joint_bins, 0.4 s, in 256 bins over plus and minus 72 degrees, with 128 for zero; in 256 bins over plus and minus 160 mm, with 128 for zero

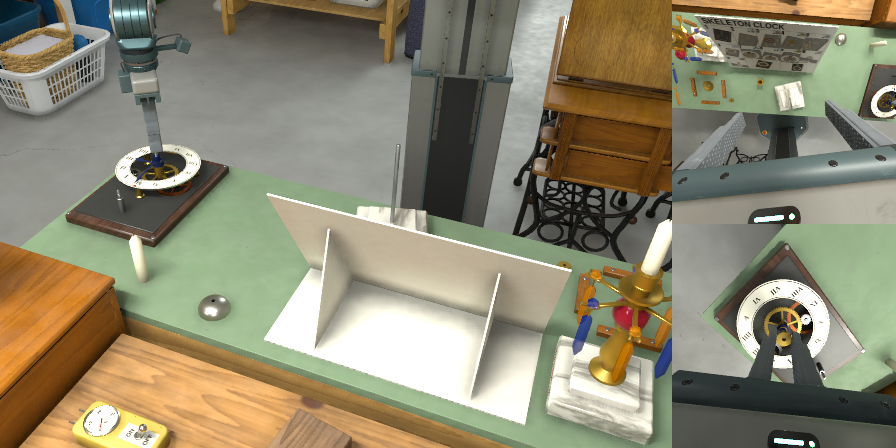R joints 50 92 -96 107 74 -45 -97, 315 -617 114, 0 0 -100, 88 47 0, 22. L joints 101 3 -78 93 -78 102 -88, 513 -99 534, 0 0 -100, 0 -100 0, 128. Torso joints 895. Base. Camera 1381 -69 788, -78 -12 -61, -17 99 1

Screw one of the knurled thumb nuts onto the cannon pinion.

128 128 128 127 129 128 126 1 128 128 128 128 128 128 128 255 128 128 128 128
